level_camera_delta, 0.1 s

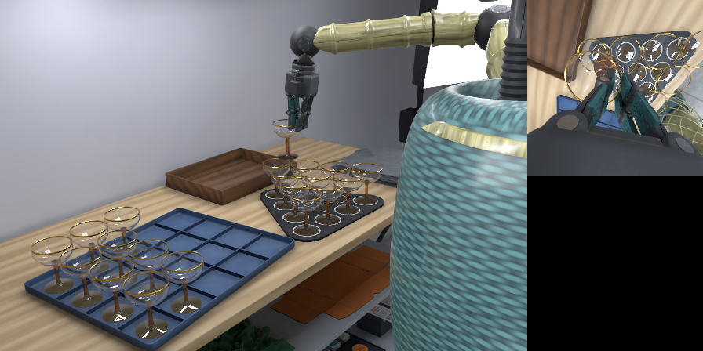R 87 383 1503, -10 99 7, 81 12 -57, 11. Camera 631, -1 34 94, 100 3 0

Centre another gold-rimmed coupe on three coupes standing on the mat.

R500506499500500500489
